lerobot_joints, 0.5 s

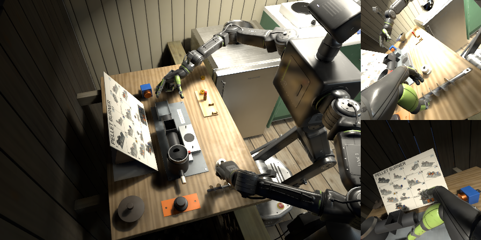R joints 60 56 -68 100 59 -27 86, 591 -149 166, 20 82 -53, 97 -25 -2, 96, tips 15 -12 123, 23 104 125, 6 106 126, -10 40 66, -21 39 59. L joints 89 72 -102 105 119 -56 -63, 406 272 85, 0 0 -100, -12 99 0, 46, tips 15 -16 124, 23 -77 125, 6 -77 125, -10 -40 66, -22 -39 59. Torso joints 465. Base. Camera 651 668 970, -8 -63 -77, -99 14 0
{"right_j1.pos": 60.5, "right_j2.pos": 55.5, "right_j3.pos": -67.6, "right_j4.pos": 100.0, "right_j5.pos": 59.5, "right_j6.pos": -26.8, "right_j7.pos": 86.1, "right_grip.pos": 100, "right_thumb_x.pos": 15.0, "right_thumb_y.pos": -12.2, "right_thumb_z.pos": 122.7, "right_index_x.pos": 23.3, "right_index_y.pos": 104.1, "right_index_z.pos": 124.9, "right_middle_x.pos": 6.0, "right_middle_y.pos": 106.4, "right_middle_z.pos": 125.6, "right_ring_x.pos": -9.7, "right_ring_y.pos": 39.8, "right_ring_z.pos": 66.0, "right_little_x.pos": -21.1, "right_little_y.pos": 38.8, "right_little_z.pos": 59.4, "left_j1.pos": 88.7, "left_j2.pos": 72.3, "left_j3.pos": -101.9, "left_j4.pos": 104.8, "left_j5.pos": 119.3, "left_j6.pos": -56.5, "left_j7.pos": -63.4, "left_grip.pos": 48, "left_thumb_x.pos": 15.1, "left_thumb_y.pos": -16.4, "left_thumb_z.pos": 124.1, "left_index_x.pos": 23.3, "left_index_y.pos": -77.1, "left_index_z.pos": 125.1, "left_middle_x.pos": 6.4, "left_middle_y.pos": -77.1, "left_middle_z.pos": 125.2, "left_ring_x.pos": -9.9, "left_ring_y.pos": -40.1, "left_ring_z.pos": 66.0, "left_little_x.pos": -21.7, "left_little_y.pos": -39.4, "left_little_z.pos": 59.5, "t1.pos": 465.2, "forward.pos": 0.0, "left.pos": 0.0, "turn_left.pos": 0.0}

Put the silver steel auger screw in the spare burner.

{"right_j1.pos": 60.6, "right_j2.pos": 55.6, "right_j3.pos": -67.6, "right_j4.pos": 100.1, "right_j5.pos": 59.6, "right_j6.pos": -26.9, "right_j7.pos": 86.1, "right_grip.pos": 100, "right_thumb_x.pos": 15.1, "right_thumb_y.pos": -12.9, "right_thumb_z.pos": 123.0, "right_index_x.pos": 23.3, "right_index_y.pos": 105.5, "right_index_z.pos": 123.7, "right_middle_x.pos": 6.0, "right_middle_y.pos": 106.2, "right_middle_z.pos": 125.6, "right_ring_x.pos": -9.8, "right_ring_y.pos": 39.7, "right_ring_z.pos": 66.0, "right_little_x.pos": -20.8, "right_little_y.pos": 39.4, "right_little_z.pos": 59.5, "left_j1.pos": 85.6, "left_j2.pos": 69.4, "left_j3.pos": -107.8, "left_j4.pos": 101.9, "left_j5.pos": 120.2, "left_j6.pos": -49.0, "left_j7.pos": -68.5, "left_grip.pos": 47, "left_thumb_x.pos": 15.2, "left_thumb_y.pos": -16.4, "left_thumb_z.pos": 124.0, "left_index_x.pos": 23.3, "left_index_y.pos": -77.0, "left_index_z.pos": 126.0, "left_middle_x.pos": 6.3, "left_middle_y.pos": -76.9, "left_middle_z.pos": 125.5, "left_ring_x.pos": -9.9, "left_ring_y.pos": -40.1, "left_ring_z.pos": 66.1, "left_little_x.pos": -21.5, "left_little_y.pos": -39.4, "left_little_z.pos": 59.6, "t1.pos": 463.9, "forward.pos": -0.1, "left.pos": 0.0, "turn_left.pos": 0.0}
